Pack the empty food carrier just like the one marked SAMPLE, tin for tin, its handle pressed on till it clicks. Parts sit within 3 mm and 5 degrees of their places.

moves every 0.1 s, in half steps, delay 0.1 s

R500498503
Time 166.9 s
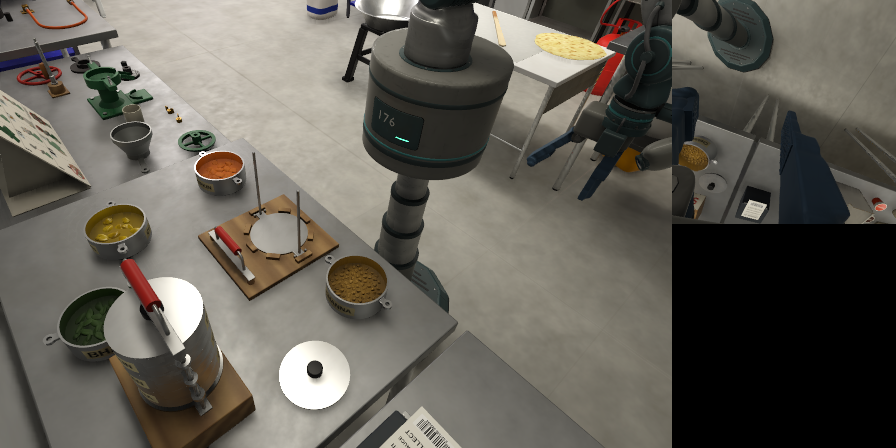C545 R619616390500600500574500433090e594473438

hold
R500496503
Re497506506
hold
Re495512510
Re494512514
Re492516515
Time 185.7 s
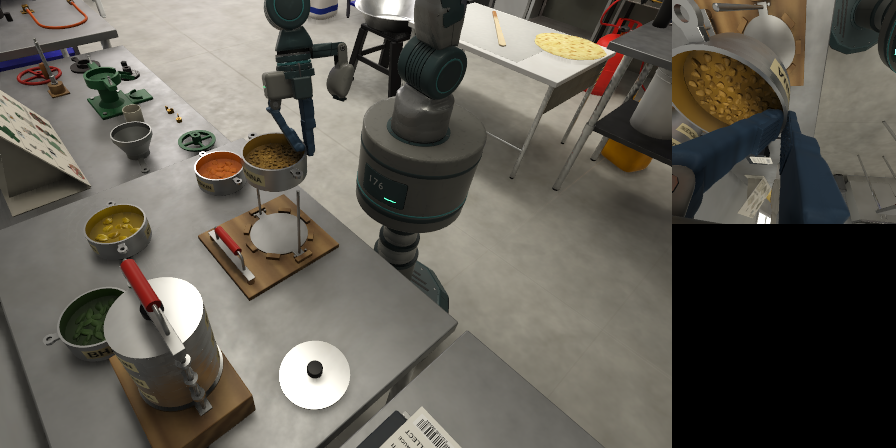C545 R493618415515592464594499535003e548504482

hold
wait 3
R501506503499500504500
R501518504
R500526506499498504500
R498528506
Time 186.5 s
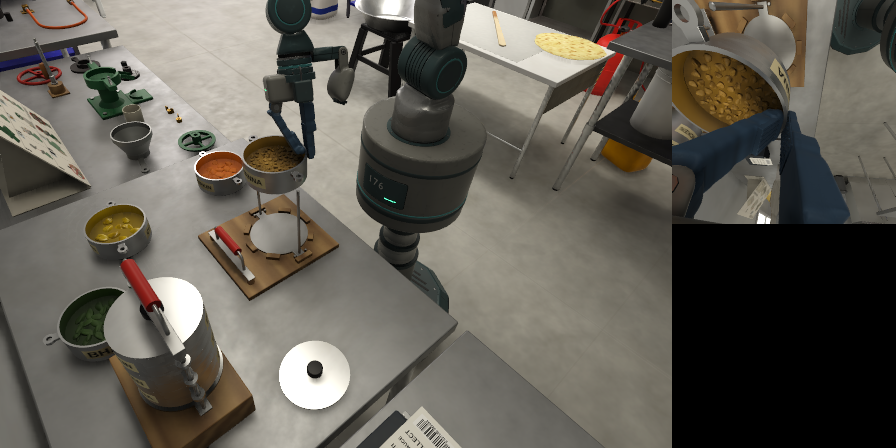C545 R493620415514592464594499535003e548504481

R501524504
R501518503
R501512503
R501508503
R502506501
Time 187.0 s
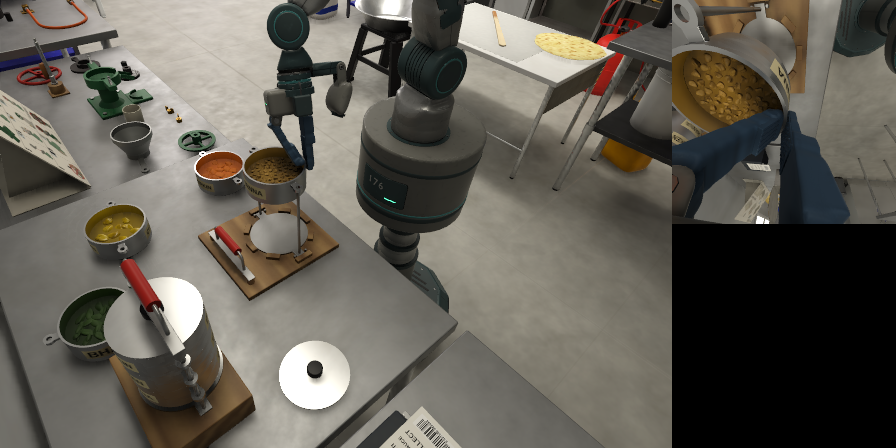C545 R492627416514592464594500535003e544505479

R502506501
hold
hold
hold
R502512501
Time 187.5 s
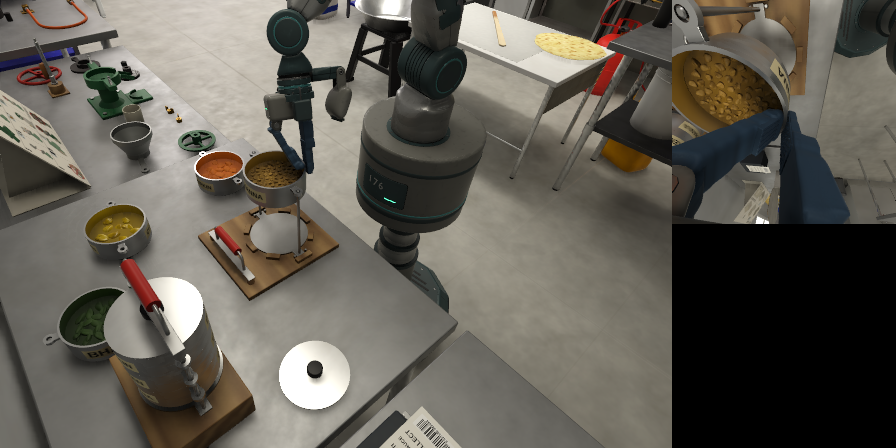C545 R492629416514592464594500535003e543506478

R502530501
R501548503
R501556503
R503562503
R503562503
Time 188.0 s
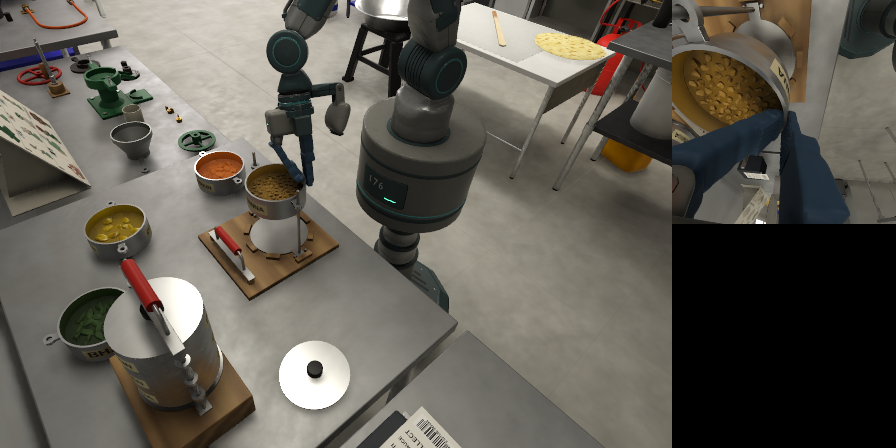C545 R492639416514592464593500535003e536508474

R501560503
R503560503499500502500
R503554503
R501542503
R501528503
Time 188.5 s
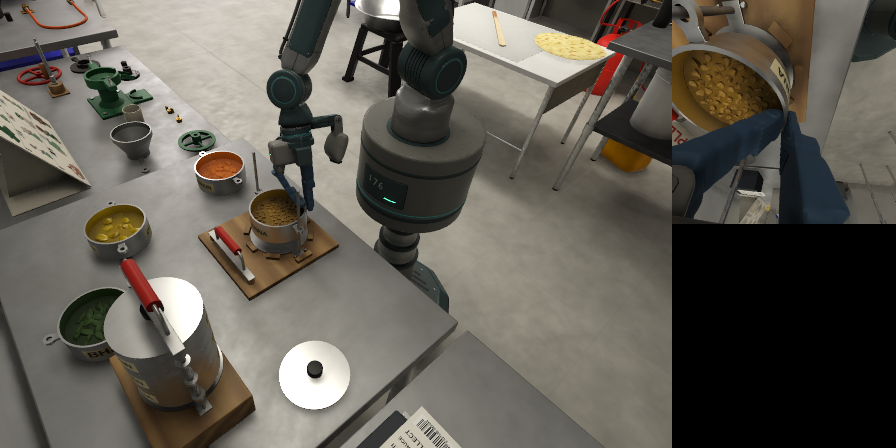C545 R492656416514592464593500536003e524515466

R502516501
R502504501
hold
hold
hold
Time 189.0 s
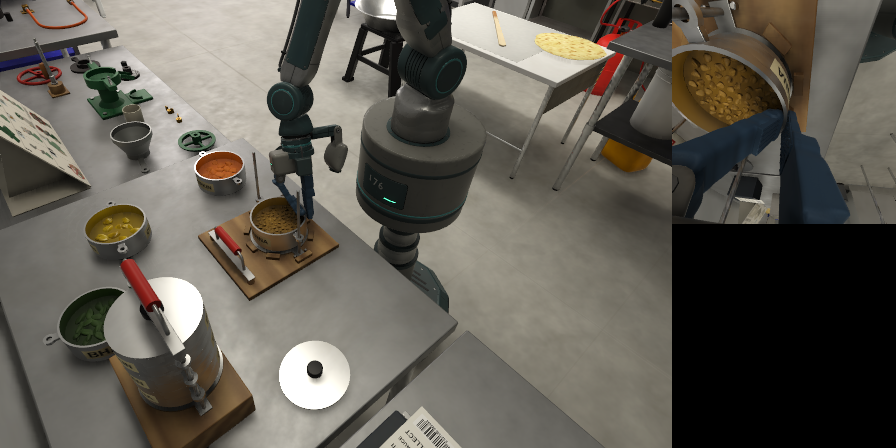C545 R492661416514592464593500536003e520517464

R502498501500500500516
hold
hold
hold
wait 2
R506482502
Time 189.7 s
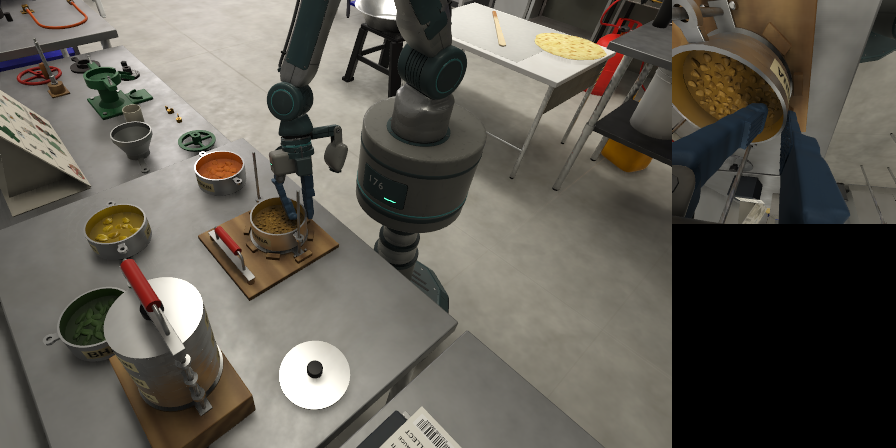C545 R492661416514592464593500536022e520517464

R507462503
R504438501
R494422493500502500500
R468424477500508500500
R442434462498516499503
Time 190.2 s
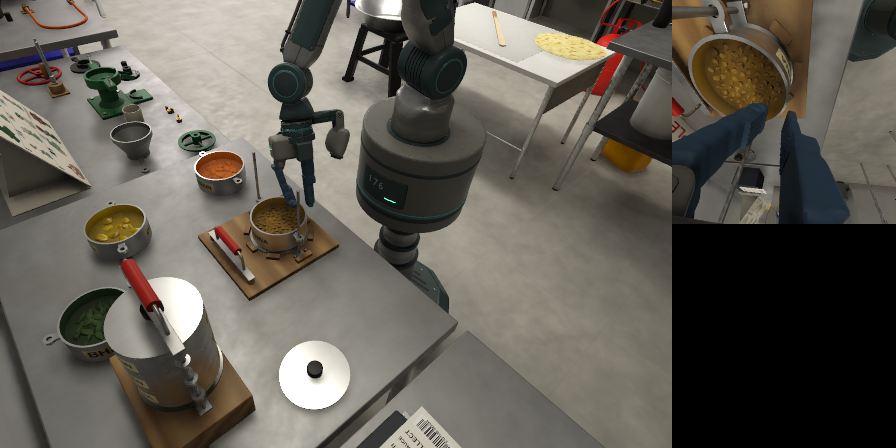C545 R492650416513592463594500535022e529512469

R421448452499520497500
R412458452498522499500
R405472461498524499500
R400482472496526501500
R395496485496526501500
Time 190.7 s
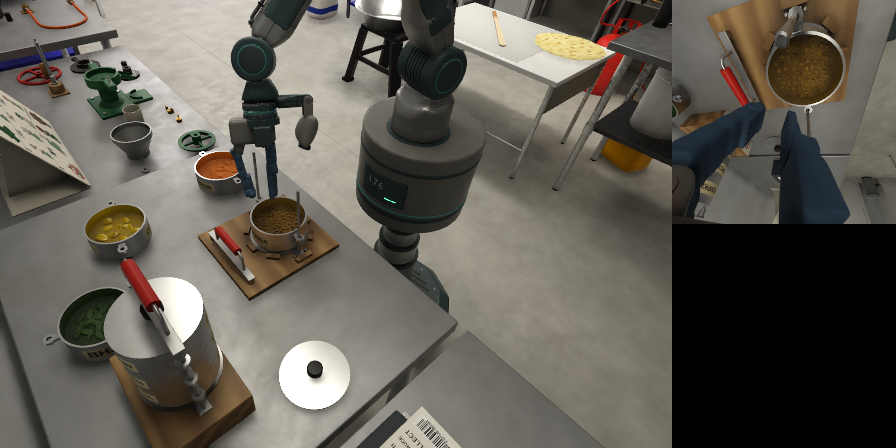C545 R471637404508592461598499517025e526513468

R392504493498524502500
R392512500498524502500
R394516507498524502500
R394520512496524502500
R394520510496524502500
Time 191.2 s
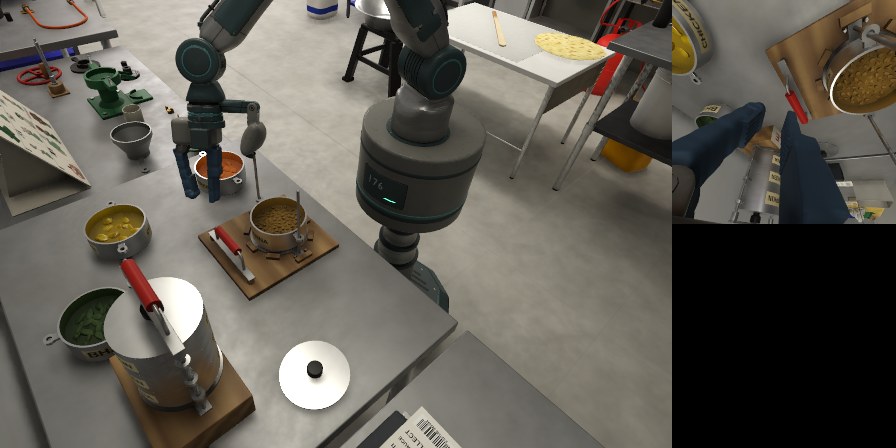C545 R442639403499591459600499495025e511523465

R394520509498524502500
R396522507499522504500
R407530504499520504500
R421538498498516502500
R450538491499510502500
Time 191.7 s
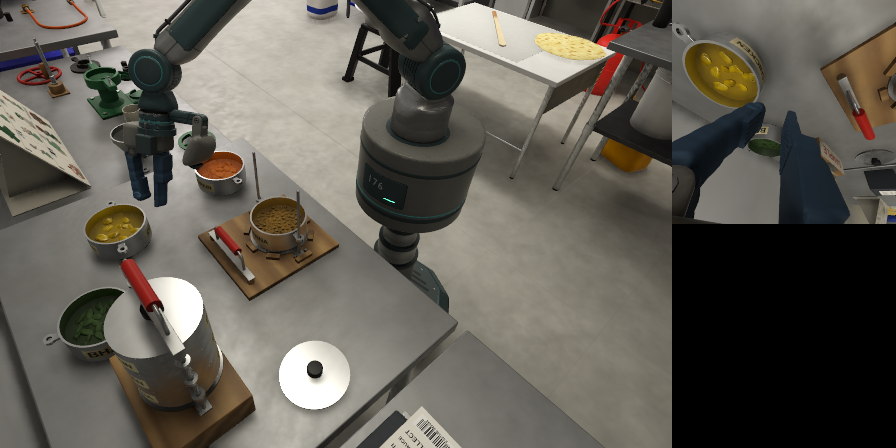C545 R414645405490590458597499475025e495536463

R478532488499506502500
R497518490
R501504497
hold
hold
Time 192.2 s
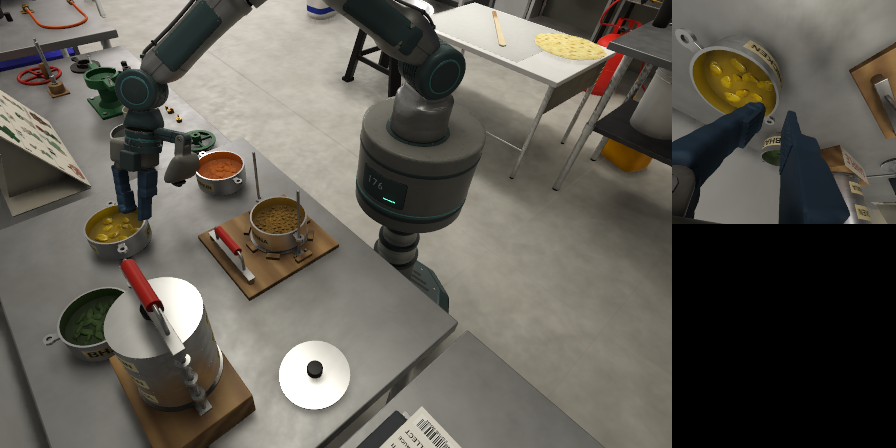C545 R407653402487590458595500470025e490543461

R500510500
R495522497
R492532494
R493532490
R496534487
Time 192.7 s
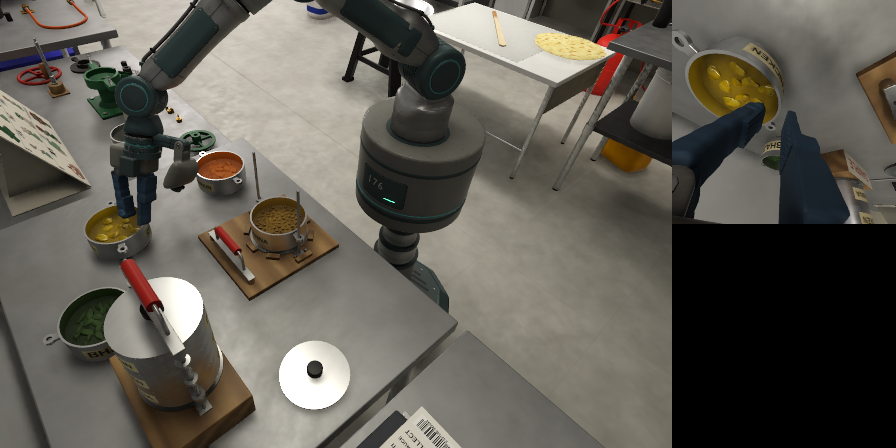C545 R405657402487590458595500470025e488547460

R494528487
R493522492
R494516496
R497508497
hold
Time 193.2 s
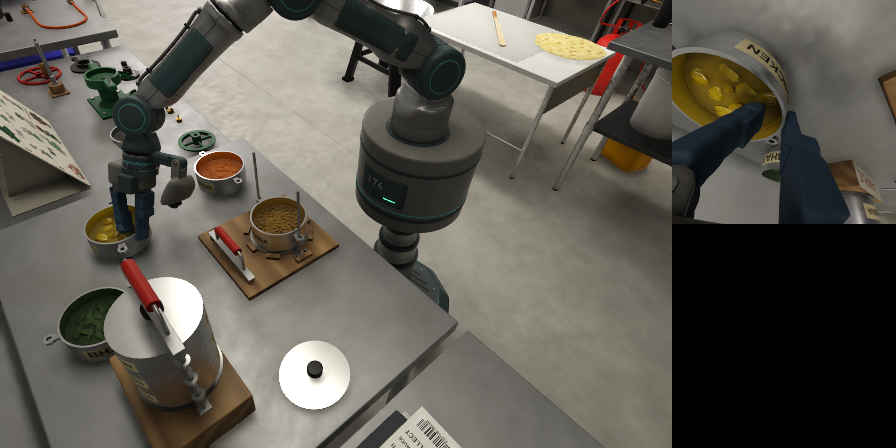C545 R403665399487590458595500470025e484553458

R503496501501500502475
hold
hold
hold
hold
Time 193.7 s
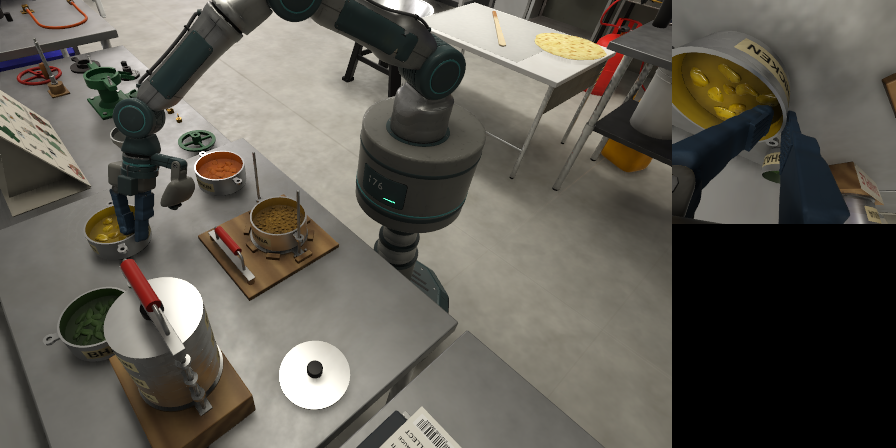C545 R403665399487590459596500470004e484553458

hold
hold
hold
R502480499
R504462501
R515436500
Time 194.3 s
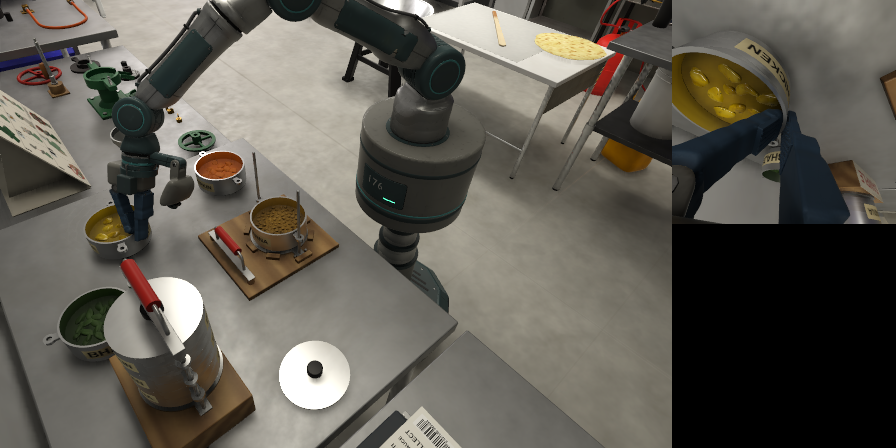C545 R403664399488590458595499470003e484553458

R534420500
R559420495501496502500
R582432494501494502500
R592440494501494502500
R594442495500494500500
